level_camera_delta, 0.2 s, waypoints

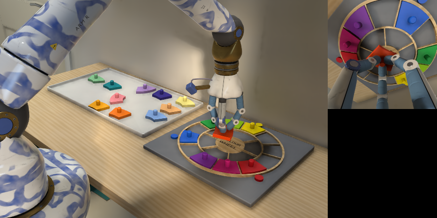R 171 458 836, 6 100 -3, 32 1 95, 10, tips 0 -12 146, 11 6 146, -12 7 146. Base. Camera 543, 1 44 90, 100 -3 0

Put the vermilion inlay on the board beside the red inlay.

R556499468499526497490t500504498i495498497m505496497 B500500500
